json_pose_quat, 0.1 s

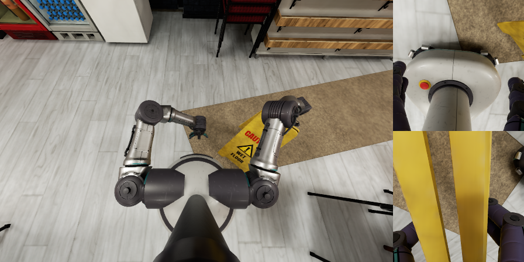R 326 -421 600, 0 0 -100, -76 65 0, 22, tips 0 -21 95, 8 13 95, -8 13 95. L 272 -2 529, 0 -1 -100, 0 -100 1, 83, tips 0 50 96, 8 -49 97, -8 -49 97. Camera 24 21 1239, 37 -1 -93, 0 -100 2
{"right": {"position": [0.326, -0.421, 0.600], "rotation": [0.000, -0.418, 0.908, -0.001], "gripper": 0.022, "thumb": [0.000, -0.021, 0.095], "index": [0.008, 0.013, 0.095], "middle": [-0.008, 0.013, 0.095]}, "left": {"position": [0.272, -0.002, 0.529], "rotation": [0.003, 1.000, 0.001, -0.001], "gripper": 0.083, "thumb": [0.000, 0.050, 0.096], "index": [0.008, -0.049, 0.097], "middle": [-0.008, -0.049, 0.097]}}

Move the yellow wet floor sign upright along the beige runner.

{"right": {"position": [0.326, -0.420, 0.603], "gripper": 0.006, "thumb": [0.000, -0.003, 0.089], "index": [0.008, -0.001, 0.091], "middle": [-0.008, -0.001, 0.091]}, "left": {"rotation": [0.002, 1.000, 0.001, -0.001]}}
